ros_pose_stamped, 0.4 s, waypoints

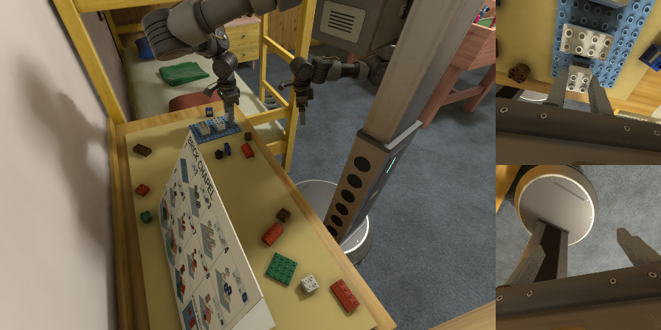R 231 16 21, -11 -14 -98, 67 -74 3, 110. L 375 307 69, 0 0 -100, 97 -24 0, 30. Base. Camera -339 788 665, 54 -43 -72, -64 -77 -1
right_pose: {position: {x: 0.2307, y: 0.0159, z: 0.0207}, orientation: {x: 0.929, y: 0.358, z: -0.079, w: 0.044}}
right_gripper: {position: 0.1100}
left_pose: {position: {x: 0.3750, y: 0.3070, z: 0.0690}, orientation: {x: -0.787, y: -0.617, z: 0.000, w: 0.001}}
left_gripper: {position: 0.0304}
base: {forward: 0.0000, left: 0.0000, turn_left: 0.000}

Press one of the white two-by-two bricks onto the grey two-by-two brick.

right_pose: {position: {x: 0.2305, y: 0.0160, z: 0.0206}, orientation: {x: 0.929, y: 0.358, z: -0.079, w: 0.044}}
left_pose: {position: {x: 0.3747, y: 0.3075, z: 0.0617}, orientation: {x: -0.786, y: -0.618, z: 0.000, w: 0.000}}
left_gripper: {position: 0.0000}
base: {forward: 0.0001, left: 0.0000, turn_left: 0.000}
